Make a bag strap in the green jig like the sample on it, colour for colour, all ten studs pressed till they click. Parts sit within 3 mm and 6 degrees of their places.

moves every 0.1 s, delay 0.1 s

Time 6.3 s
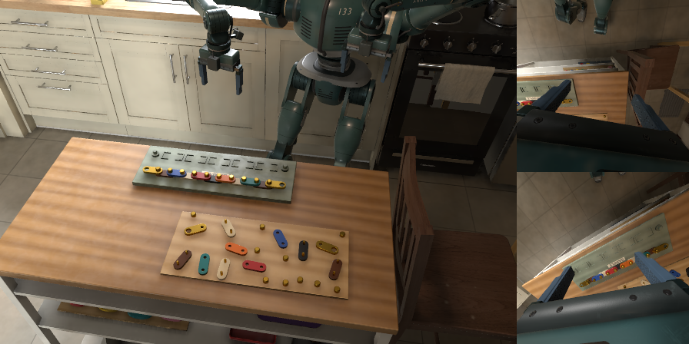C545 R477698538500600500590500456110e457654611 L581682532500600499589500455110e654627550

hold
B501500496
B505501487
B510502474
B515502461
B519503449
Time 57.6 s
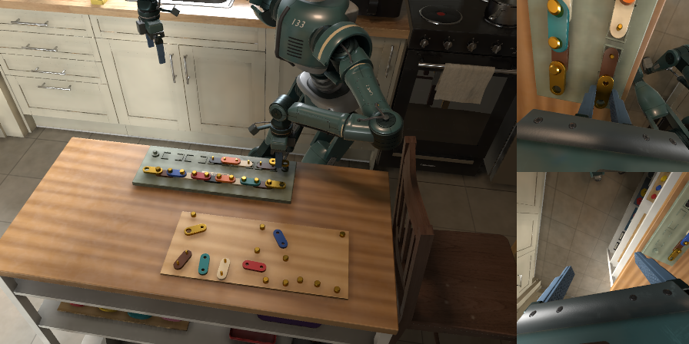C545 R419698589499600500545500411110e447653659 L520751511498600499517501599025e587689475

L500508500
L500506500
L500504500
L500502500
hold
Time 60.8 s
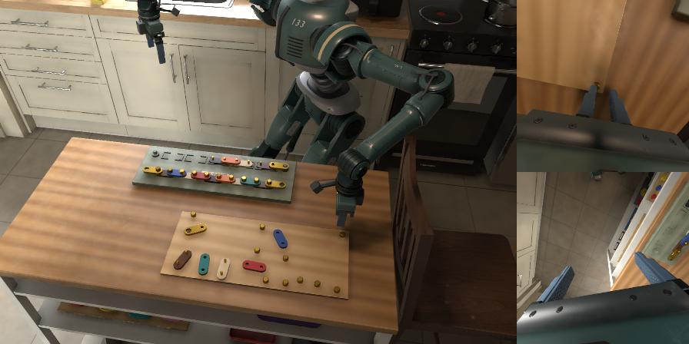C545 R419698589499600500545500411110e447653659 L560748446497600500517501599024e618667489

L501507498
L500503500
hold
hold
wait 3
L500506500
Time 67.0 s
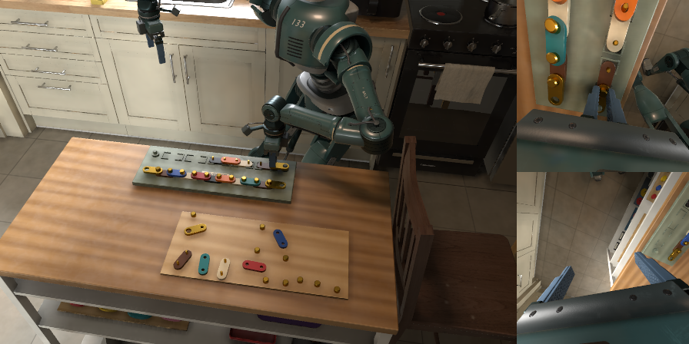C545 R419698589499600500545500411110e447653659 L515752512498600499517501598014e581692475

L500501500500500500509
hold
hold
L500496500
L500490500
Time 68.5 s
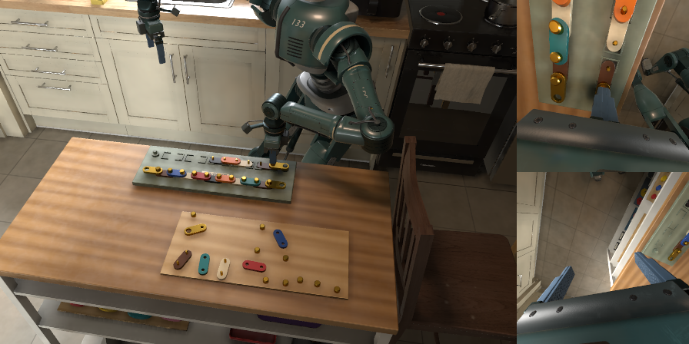C545 R419698589499600500545500411110e447653659 L515750512498600499518501598000e581691474

L501514500
L501517500
L500518500
hold
hold
L500509500
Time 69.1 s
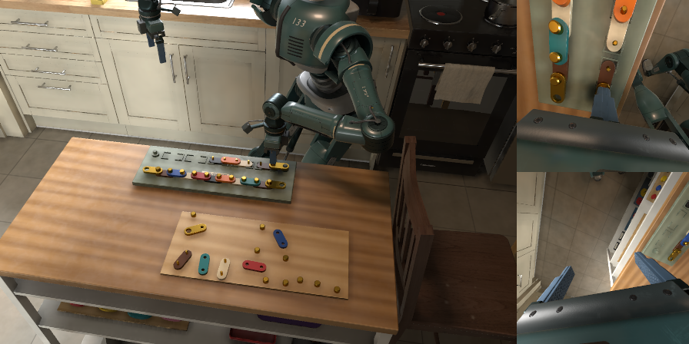C545 R419698590499600500545500411110e447654659 L515750512497600498518502598000e581692475

L500501500501500499524
L500494500
L500489497
L501486482
L502489465
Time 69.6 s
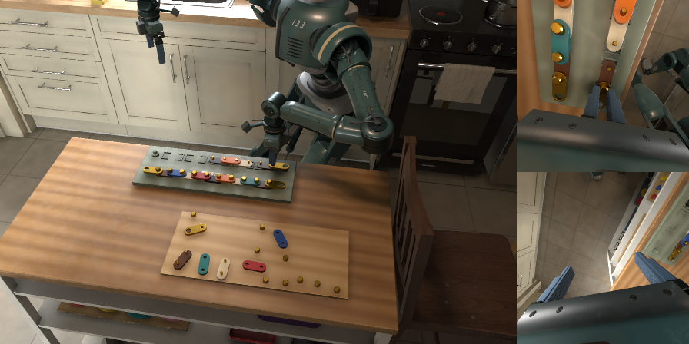C545 R419698589500600500545500411110e447654659 L515748511498600499518501598018e581691474

L503494453
L504498448
L504500446
L504501444
L504501445
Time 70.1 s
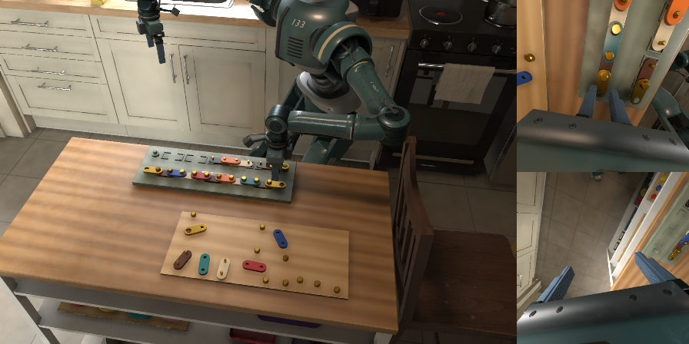C545 R419698589499600500545500411110e447653659 L516745485498600500518501598024e592684476

L504500445
L504500446
L504501446
L504501446500500500500
L504501446
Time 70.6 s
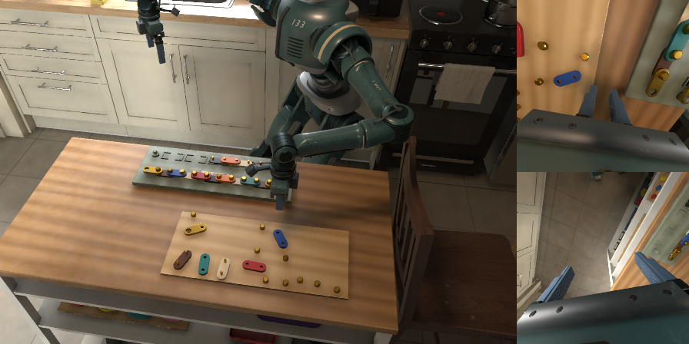C545 R419698589499600500545500411110e447653659 L518745456498600500518501598024e591685476

L503501446e482504496
L503502447
L503506453
L502512462
L501514475499499500500
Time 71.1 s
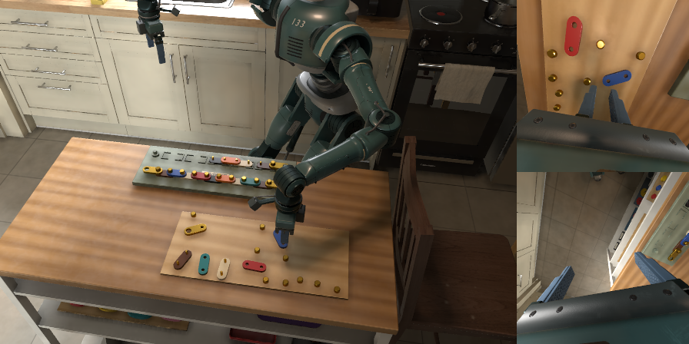C545 R419698589499600500545500411110e447653659 L520747429498600500517500598024e580688474

L500513489
L500508497499500500500
hold
hold
hold
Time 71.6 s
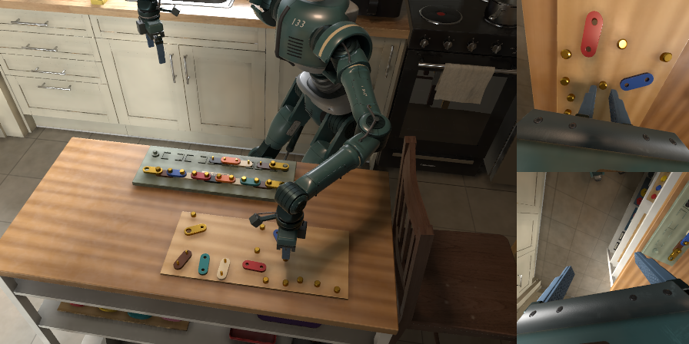C545 R419698589499600500545500411110e447653659 L520751424498600499517501599024e578689474

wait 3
L500506500
L500512500
L499516500
L499514500
L500511500
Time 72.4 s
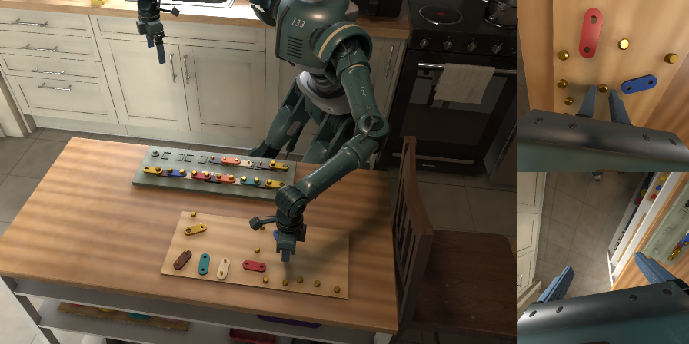C545 R419698589499600500545500411110e447653659 L520756424498600500517501599024e577691474

L501508500
hold
hold
hold
L500500500500500500476
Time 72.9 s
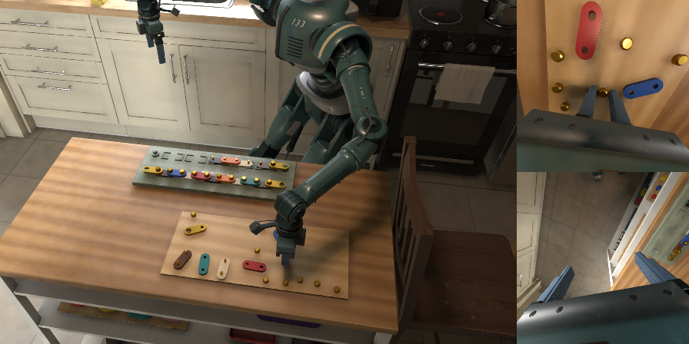C545 R419698589499600500545500411110e447653659 L520758424498600499517501599024e577692474

hold
hold
hold
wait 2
L500494500
L499486501
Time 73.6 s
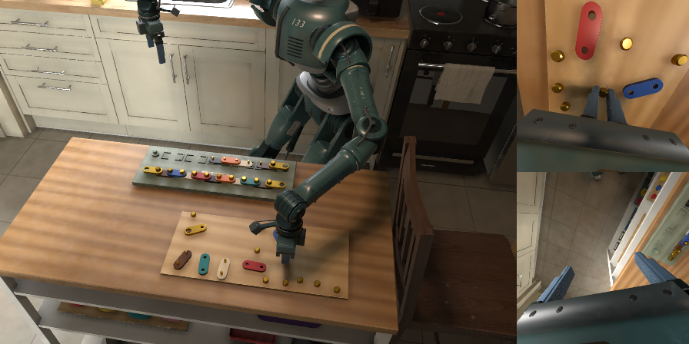C545 R419698589499600500545500411110e447653659 L520758424498600499517501599015e577692474

L496475508
L492469518
L487474533
L482483546
L480493552
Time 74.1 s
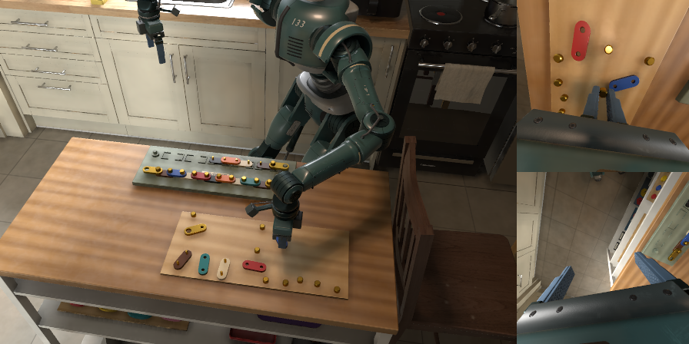C545 R419698589499600500545500411110e447653659 L517747432498600499517502599015e581688474

L479498554
L479500554
L479501554
L479501554
L479500554e484505499
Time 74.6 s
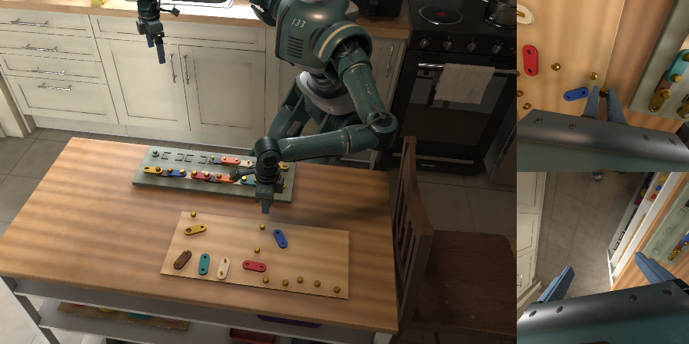C545 R419698589500600500545500411110e447653659 L506745460498600499517501599015e582688474

L479500554e479505499
L479500553e477506499
L480500554
L480500554
L479500554
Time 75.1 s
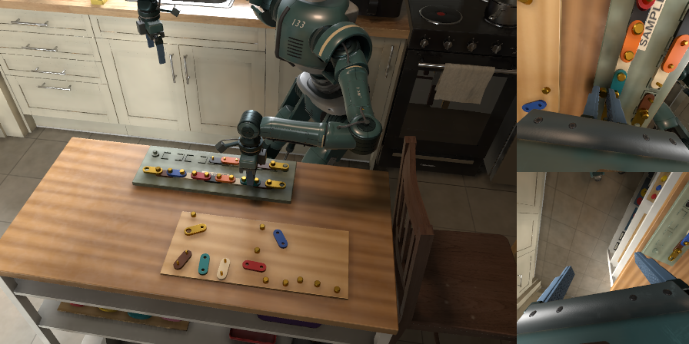C545 R419698589500600500545500411110e447654659 L495745492498600499517501599015e567693474

L479500552
L481501547
L485504539
L492508524
L497510510
